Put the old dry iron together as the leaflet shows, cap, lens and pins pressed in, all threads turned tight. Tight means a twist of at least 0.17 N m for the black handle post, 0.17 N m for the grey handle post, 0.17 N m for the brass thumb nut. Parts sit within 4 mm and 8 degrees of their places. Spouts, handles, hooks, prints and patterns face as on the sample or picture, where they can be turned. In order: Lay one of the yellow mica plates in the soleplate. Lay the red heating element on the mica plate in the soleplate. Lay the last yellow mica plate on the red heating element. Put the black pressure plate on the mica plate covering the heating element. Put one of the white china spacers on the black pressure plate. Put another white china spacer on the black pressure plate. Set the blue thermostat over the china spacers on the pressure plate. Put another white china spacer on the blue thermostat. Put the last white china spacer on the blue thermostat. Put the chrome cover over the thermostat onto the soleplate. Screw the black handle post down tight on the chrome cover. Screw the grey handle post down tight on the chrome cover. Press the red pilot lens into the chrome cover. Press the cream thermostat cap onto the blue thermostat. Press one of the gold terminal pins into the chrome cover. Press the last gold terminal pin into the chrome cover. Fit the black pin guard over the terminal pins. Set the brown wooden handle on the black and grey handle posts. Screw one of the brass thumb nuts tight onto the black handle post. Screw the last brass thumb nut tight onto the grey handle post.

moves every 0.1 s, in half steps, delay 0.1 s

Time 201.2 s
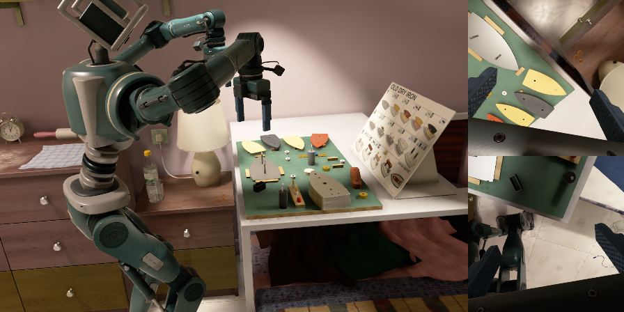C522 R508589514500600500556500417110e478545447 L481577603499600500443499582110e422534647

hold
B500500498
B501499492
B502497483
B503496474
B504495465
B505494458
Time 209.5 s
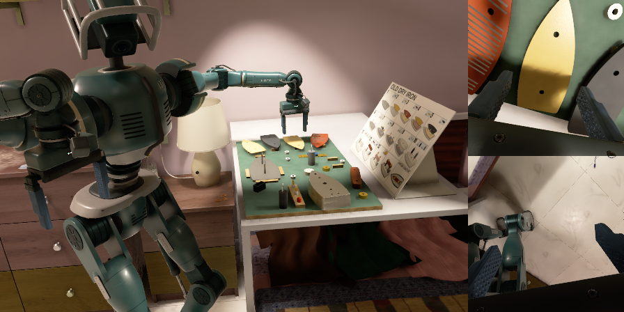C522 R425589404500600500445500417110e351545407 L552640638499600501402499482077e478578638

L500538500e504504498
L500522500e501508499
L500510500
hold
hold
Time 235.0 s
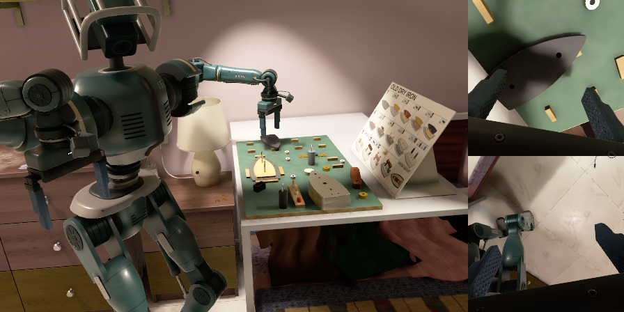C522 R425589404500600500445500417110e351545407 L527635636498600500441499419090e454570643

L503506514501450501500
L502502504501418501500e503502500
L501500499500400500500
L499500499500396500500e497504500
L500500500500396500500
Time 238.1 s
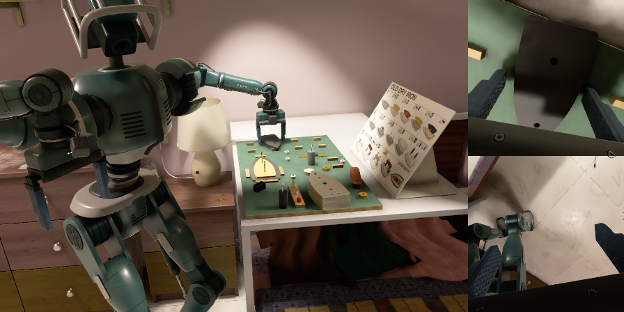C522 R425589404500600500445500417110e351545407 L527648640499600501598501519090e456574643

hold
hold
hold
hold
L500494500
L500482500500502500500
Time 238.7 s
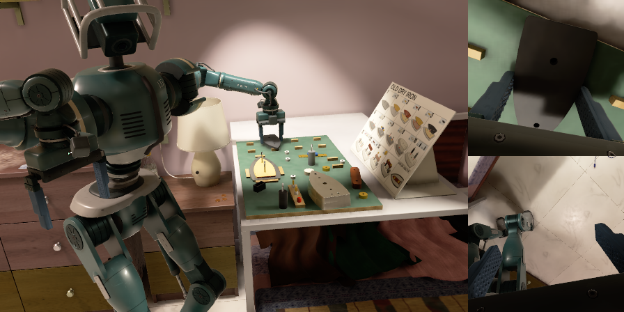C522 R425589404500600500445500417110e351545407 L528649640499600501598501519072e456574643

L498462493500510500500
L495442476500520500500
L491434454500530500500e489494500
L487444428500536500500
L484464411500536500500
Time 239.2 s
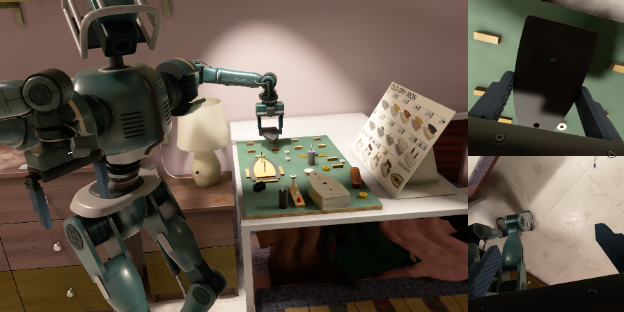C522 R425589404500600500445500417110e351545407 L526637633499600501600501502072e454572643

L482478404500536500500e508496500
L483488403500536500500e517502499
L485494402500536500500e524500500
L483496400499536501500e533498500
L482498402499536501500e540500498
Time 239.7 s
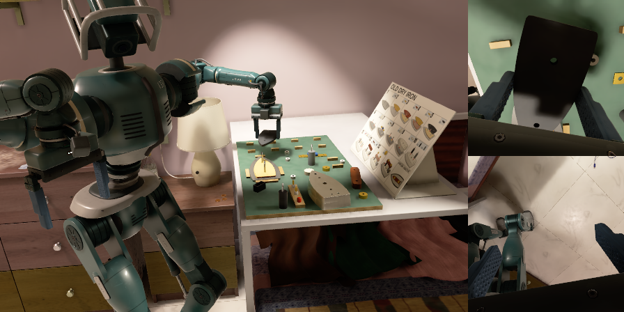C522 R425588404500600500445500417110e351545407 L522633607499600502595501468072e456571643

L482498402497538500500e548498495
L483498400499538499500e559496492
L483496406500534500500e570496486
L485498413500532500500e570500483
L487502431499526501500
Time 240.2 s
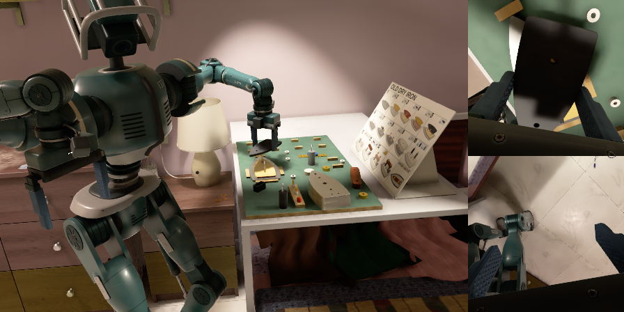C522 R425589404500600500445500417110e351545407 L518633581499600501579502438072e471571641

L491504456499518501500
L495504479500532500500
L498502493500566500500
L500498497500592500500
L500496500500602500500e499500501
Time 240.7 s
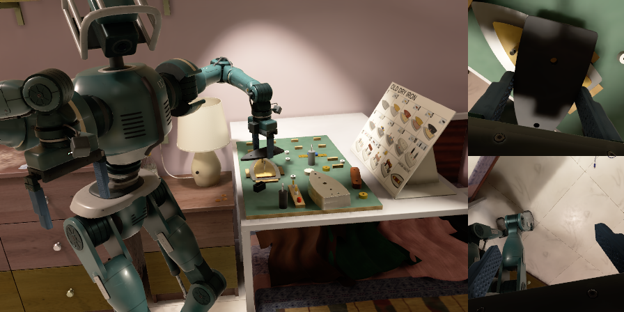C522 R425589404500600500445500417110e351545407 L516635573499600501546502411072e481570638

L500496500499602499500
L500496500500602500500
L500496500500602500500
L500496500500602500500e497502500
L499498501500602500500
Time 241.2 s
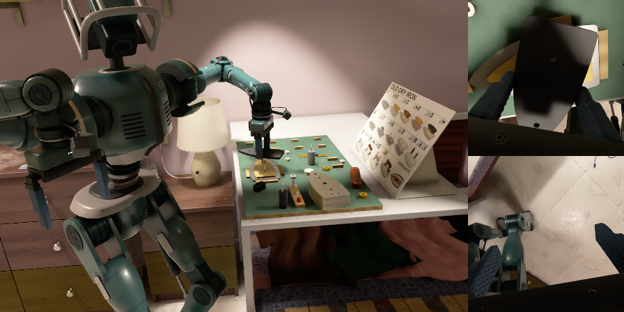C522 R425589404500600500445500417110e351545407 L516635573499600501454500411072e482569638

L500496500500602500500
L500496500500604500500
L500496500500604500500e500502500
L500498500500580500500
L500496500500538500500
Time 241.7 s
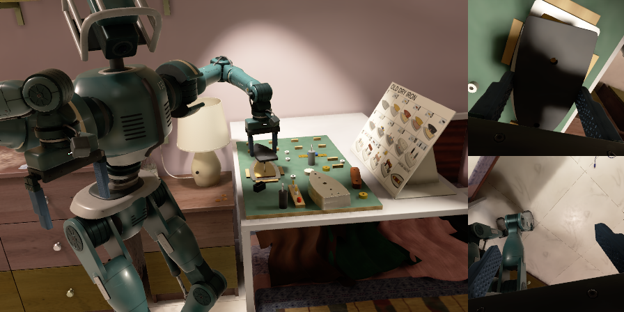C522 R425589404500600500445500417110e351545407 L516635573499600501401499485072e481569638

hold
hold
L500498500500500500500
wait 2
L500504500
L500510500500502500500
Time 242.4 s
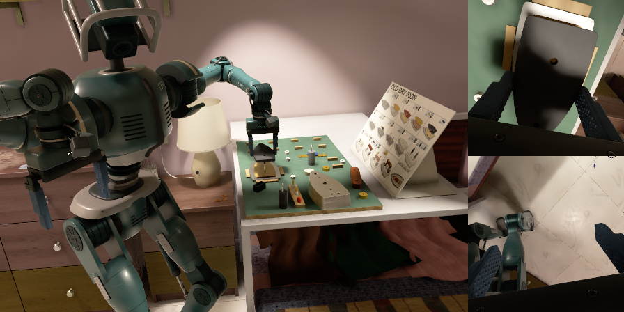C522 R425588404500600500445500417110e351545407 L516635573499600501400499494072e481569638

L500512500
L499512499
L499518499
L500524500
L500532500
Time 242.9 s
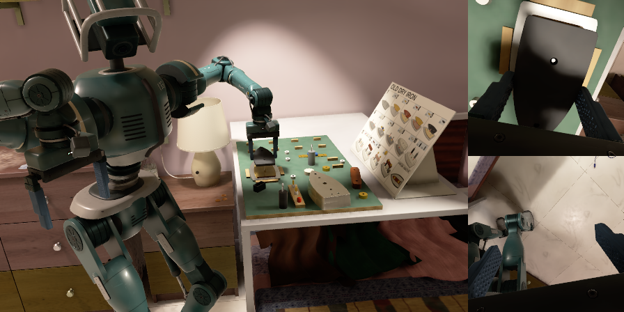C522 R425588404500600500445500417110e351545407 L516639573499600501400499495072e482569637

L499536501
L500530500
L500518500
L499506499
hold
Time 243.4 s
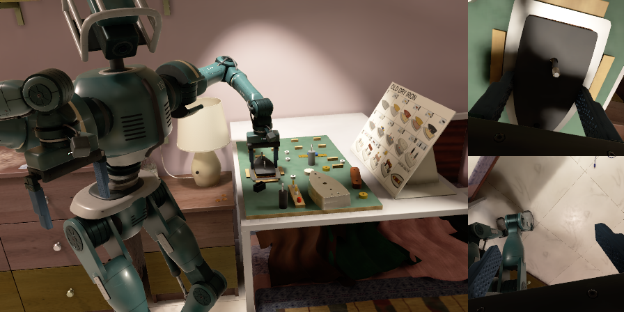C522 R425588404500600500445500417110e351545407 L516648573499600501400499495072e485569636

hold
L500502500499500499510
L500502500499500499507
hold
hold
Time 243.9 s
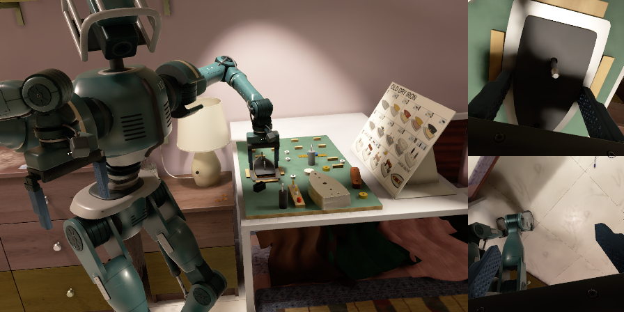C522 R425589404500600500445500417110e351545407 L516648573499600500400499495079e485568636

L500498500
L500488500
L500476503
L505454510e481504509
L514438521e469504513
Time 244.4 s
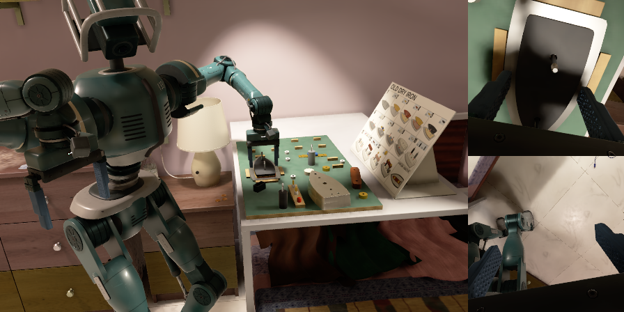C522 R425589404500600500445500417110e351545407 L516644573499600501400499495079e484568637

L530446547e460504514
L547464573501500501460e460502514
L554480586501500501460e465502511
L557492588500500500460e475502507
L559498590501500499463e486500503
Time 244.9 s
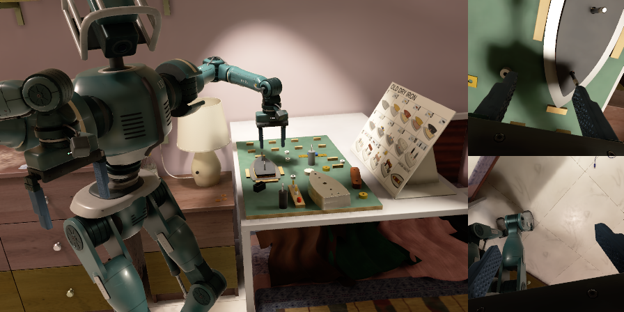C522 R425589404500600500445500417110e351545407 L527634590498600500400498495061e474569640

L557502588e493500502
L551510577e503500500
L544518565e508500497
L527524541e508502497
L512522519
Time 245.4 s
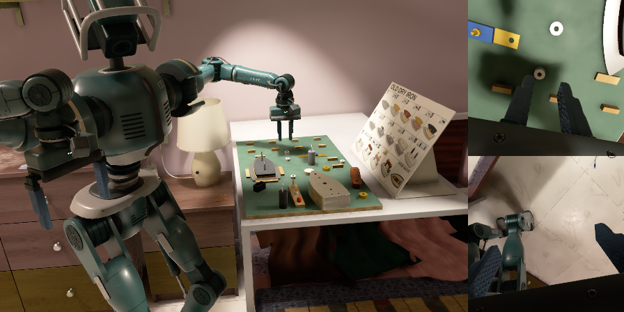C522 R425588404500600500445500417110e351545407 L540636610498600501400498495029e473569640

L504514504
L501504501
hold
L500500500
hold
L500506500
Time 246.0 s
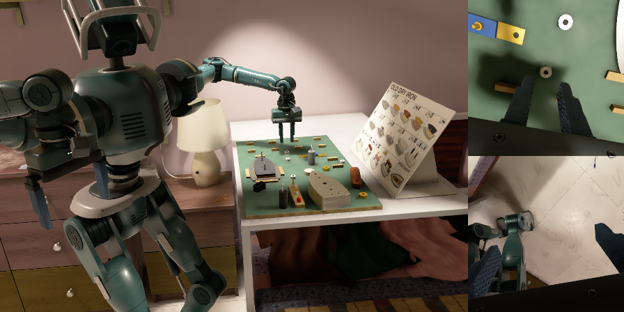C522 R425589404500600500445500417110e351545407 L541639612499600501400499495029e474570640

L500514500
L500528500
L500538500
L500540500
L499536501
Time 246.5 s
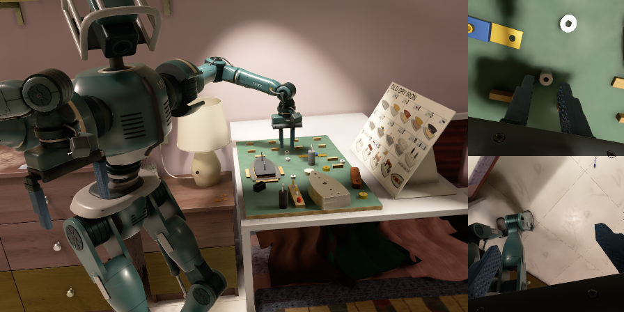C522 R425589404500600500445500417110e351545407 L541645612499600501400499495029e475569640

L499528501
L500518500
hold
L500502500
hold
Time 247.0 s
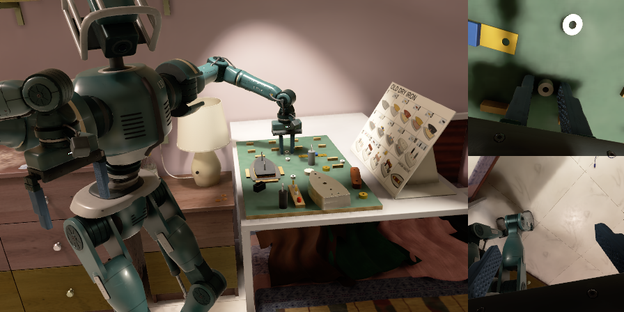C522 R425589404500600500445500417110e351545407 L541651612499600501400499495029e477569639

hold
L500500500500500500483
hold
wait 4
L500494500
L500482500
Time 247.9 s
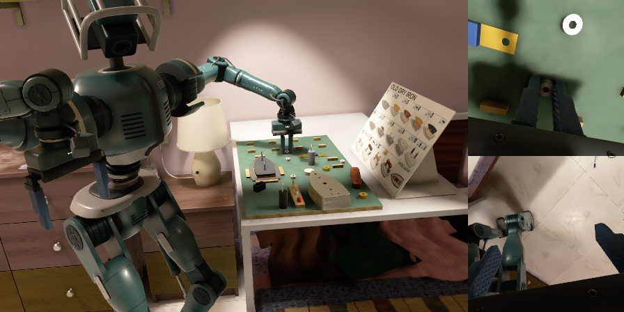C522 R425589404500600500445500417110e351545407 L541651612499600501400499495016e477569639

L496462496
L488440489e478502507
L473430473e471506508
L453438451e466504510
L435458435e472500507
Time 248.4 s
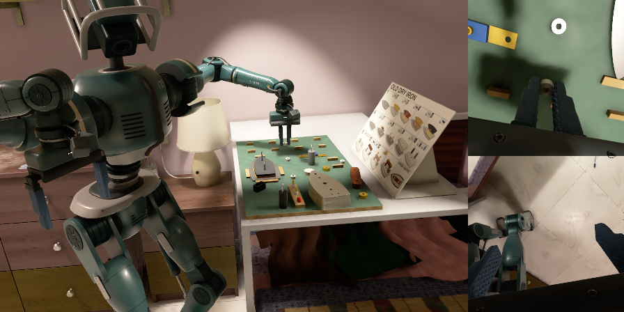C522 R425588404500600500445500417110e351545407 L537637608499600501400499495016e470569641

L426480427e479496505
L428496428499500501500e485498502
L434502433e493500502
L448506447
L467510465
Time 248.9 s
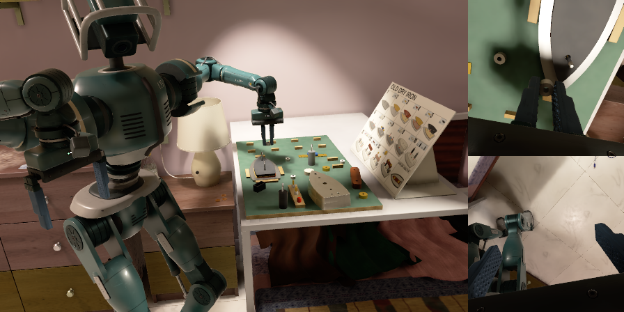C522 R425589404500600500445500417110e351545407 L520633591499600501400500495016e467569642

L484508482
L494504495
hold
hold
hold
L500506500
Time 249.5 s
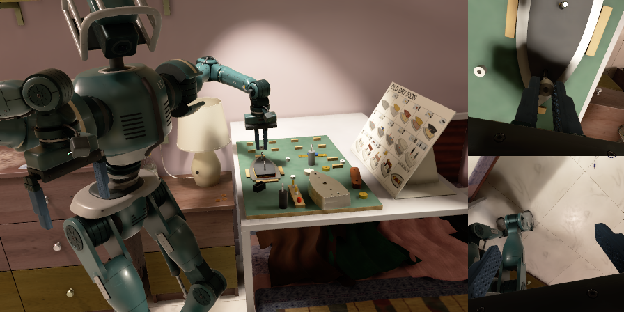C522 R425589404500600500445500417110e351545407 L515635586499600501400499495016e467569642

L500510500
L501512499
L501514499
L500518500
L500522500
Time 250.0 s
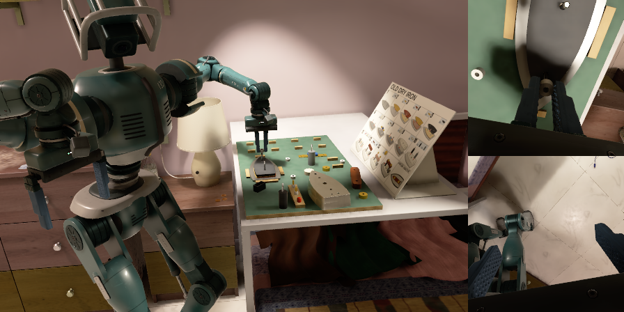C522 R425589404500600500445500417110e351545407 L515637586499600501400499495016e468568641

L500528500
L500532500
L500528500
L500518500
hold
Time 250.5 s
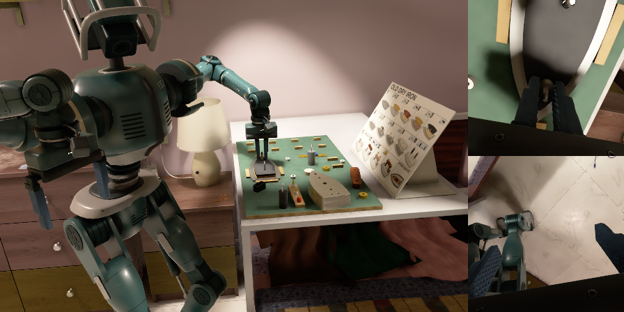C522 R425589404500600500445500417110e351545407 L515644586499600501400499495016e471568641

hold
hold
L500500500500500500510
L500500500500500500508
hold
hold
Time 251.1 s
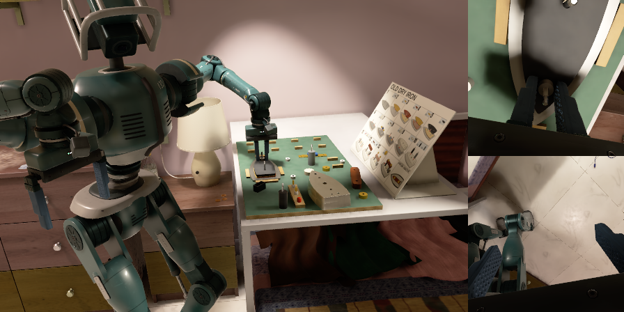C522 R425589404500600500445500417110e351545407 L515645586499600501400499495024e471567641

L501494501e496506502
L500484500e492508503
L500466500
L499444501
L516436506500496500500
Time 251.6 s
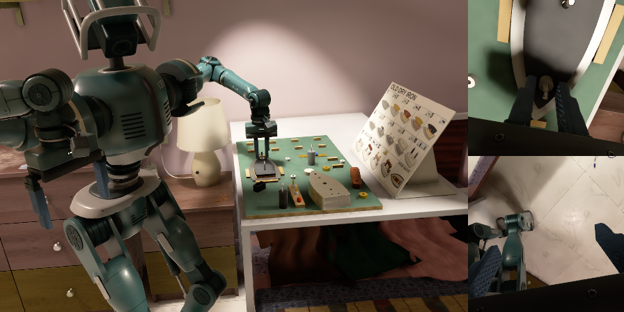C522 R425588404500600500445500417110e351545407 L515642586499600501400499495024e469568641

L543442515500492500500
L570462524500486500500
L589486530500484500500e546508485
L589512530500486500505
L572536525500486500500
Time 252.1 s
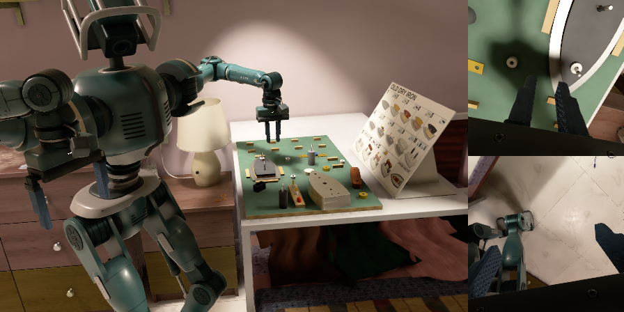C522 R425589404500600500445500417110e351545407 L529630591499600501401499486024e474569640

L546546515501490499500
L521540506501494499500
L506524503500496500500
hold
L500502500
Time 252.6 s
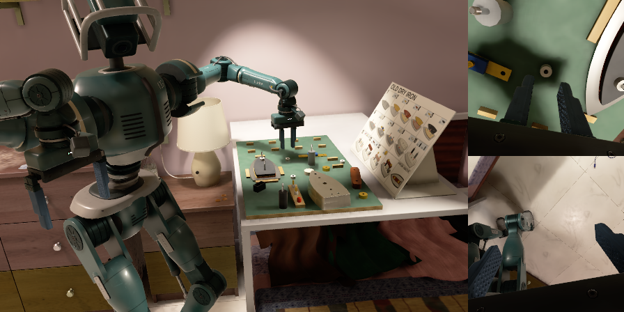C522 R425588404500600500445500417110e351545407 L540638594499600501402499478029e481569638

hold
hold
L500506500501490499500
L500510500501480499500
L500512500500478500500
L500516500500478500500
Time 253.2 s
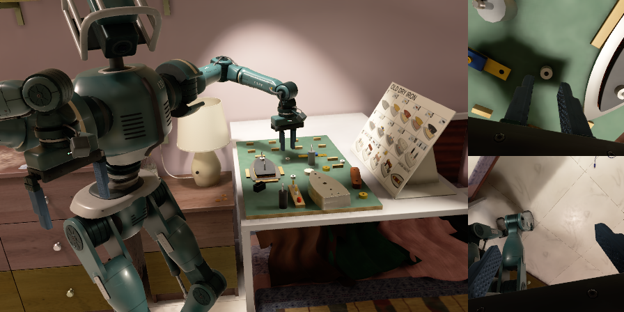C522 R425589404500600500445500417110e351545407 L540640594499600501405500469029e481569638

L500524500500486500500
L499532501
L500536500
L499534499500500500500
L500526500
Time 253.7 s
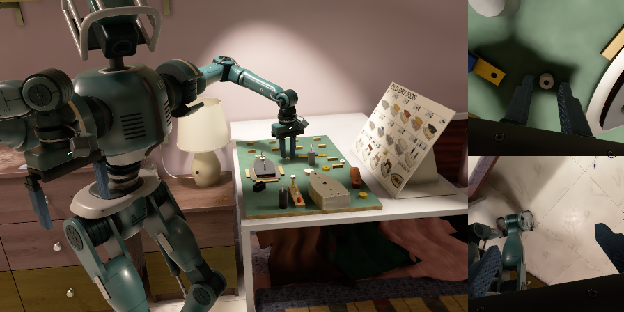C522 R425589404500600500445500417110e351545407 L540648594499600501408500461029e483569637

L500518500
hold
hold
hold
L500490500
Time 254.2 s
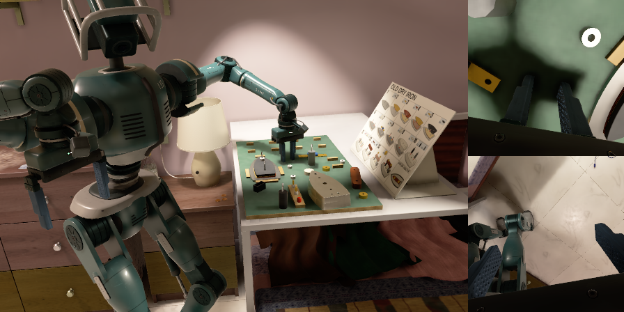C522 R425589404500600500445500417110e351545407 L540651594499600501408500461029e485569636

L500476500500498500500
L500456497500490500500e488504508
L500440492500480500500e486506503
L499434472500472500500e501506499
L499442450500468500500
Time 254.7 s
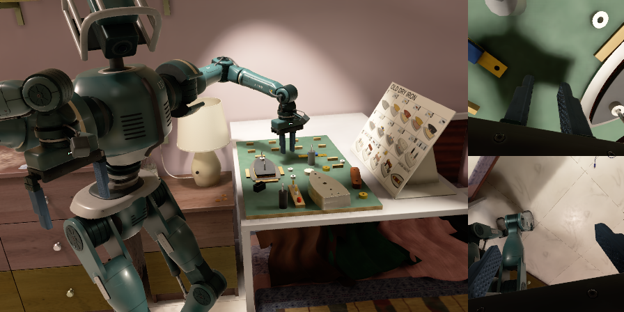C522 R425588404500600500445500417110e351545407 L540640593499600501412500452029e482569637

L500466435500470500500
L499490434500474500500
L498502449500480500500
L500506470499488501500
L501504487
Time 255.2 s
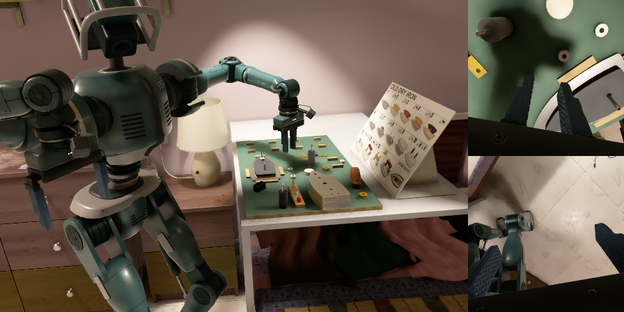C522 R425589404500600500445500417110e351545407 L540635578499600501426501433029e490569634

L500502497500498500500
hold
hold
L501504493500490500500
L499508486500480500500
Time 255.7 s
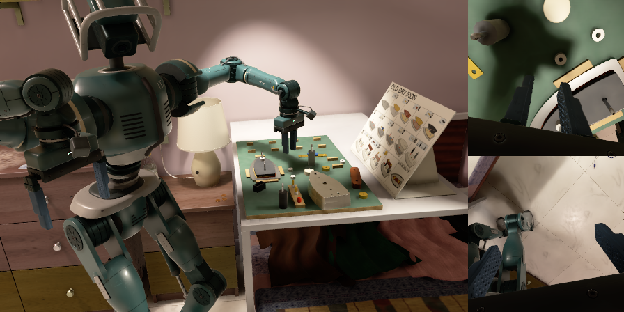C522 R425589404500600500445500417110e351545407 L540635577499600501428500431029e492569633

L499510480500472500500
L499510480500466500500
L499512477500464500500
L499516480500468500500
L500528489500482500500
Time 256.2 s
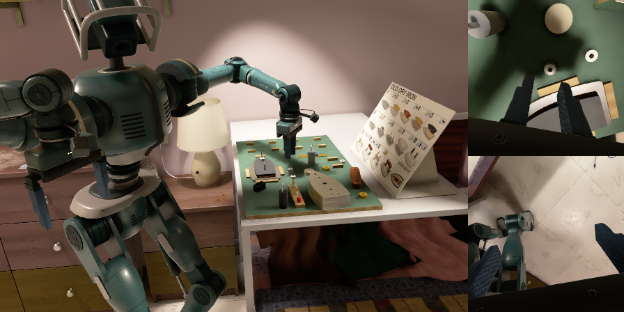C522 R425589404500600500445500417110e351545407 L539638572499600501450501413029e495569631

L501540496
L500546500
L500546500
L500536500
L500524500
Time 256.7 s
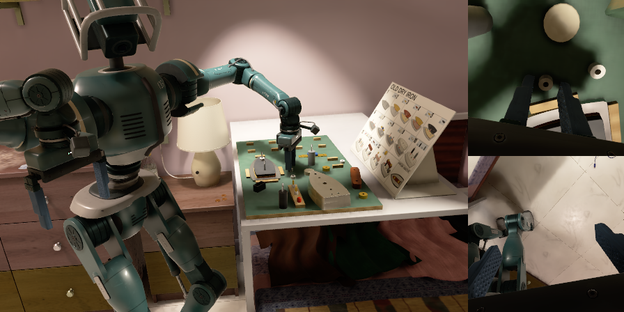C522 R425589404500600500445500417110e351545407 L539649571499600501455501411029e499570628

L500510500
hold
hold
L500500500500500500483
hold
hold
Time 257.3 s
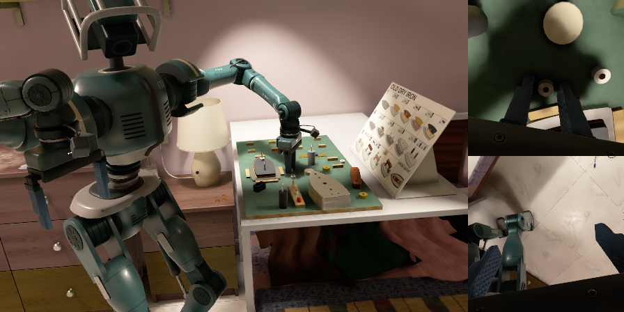C522 R425589404500600500445500417110e351545407 L539651571499600501455501411026e499570628

hold
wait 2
L500494500
L500482500
L496460499500496500500
L489438498500492500500
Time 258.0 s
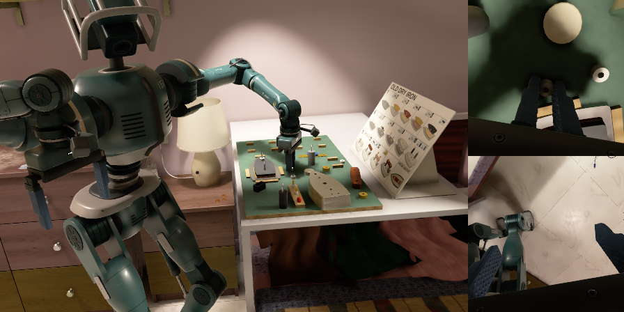C522 R425589404500600500445500417110e351545407 L539649571499600501455501411016e499570628

L469430493500488500500
L439440484500486500500
L420460478500484500500
L417484478500486503500
Re500500500 L430502482500490503500e488506508
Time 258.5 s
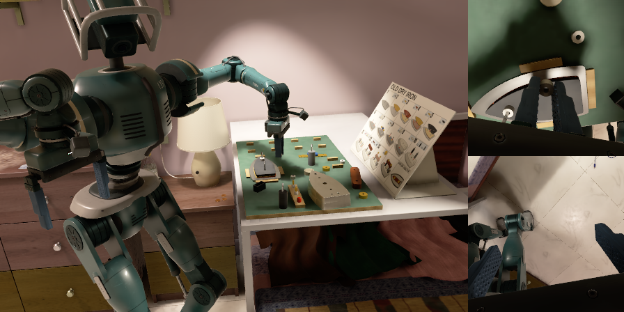C522 R425589404500600500445500417110e351545407 L528634567500600501465501406016e492569632

L454510488499492501500
L477506492
L490504499
hold
hold
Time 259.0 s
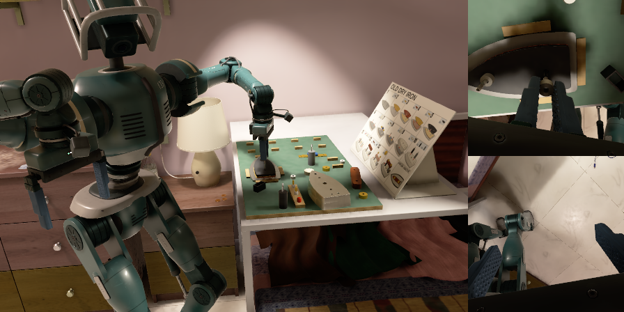C522 R425589404500600500445500417110e351545407 L517635564499600501471500404016e490569634

hold
L500506500
L500510500
L501512499
L501514499
L500518500
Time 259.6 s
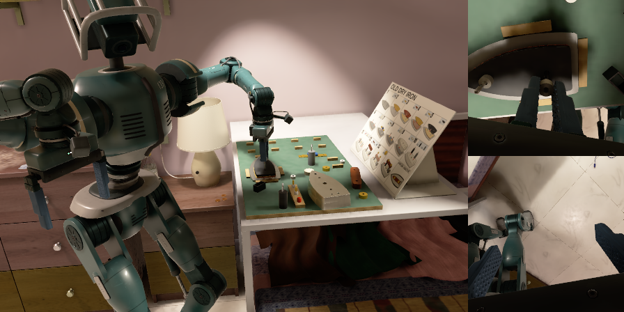C522 R425589404500600500445500417110e351545407 L517637565499600501471500404016e491569633

L500522500
L500528500
L500532500
L500526500
L500516500
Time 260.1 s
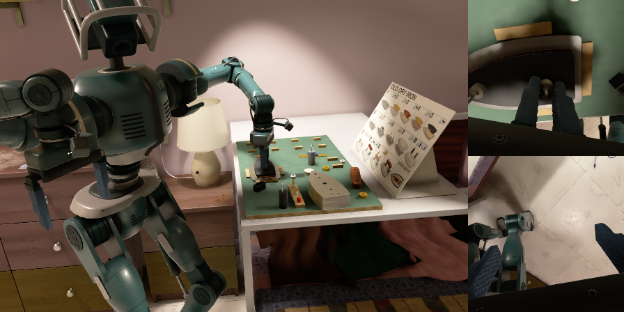C522 R425589404500600500445500417110e351545407 L517643565499600501471500404016e492569632

L500506500
hold
hold
L500502500500500500510
L500502500500500500508
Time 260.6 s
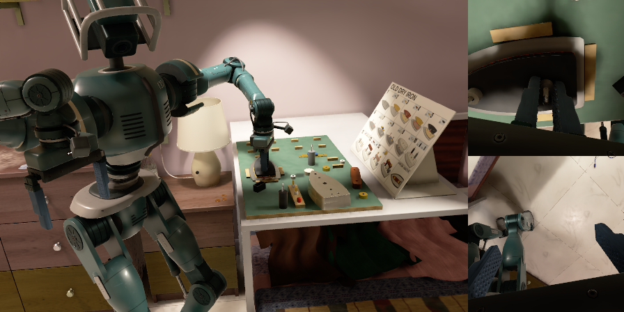C522 R425589404500600500445500417110e351545407 L517645565499600501471500404016e493570632

hold
hold
L500494500
L500482500
L500464500
L500444500
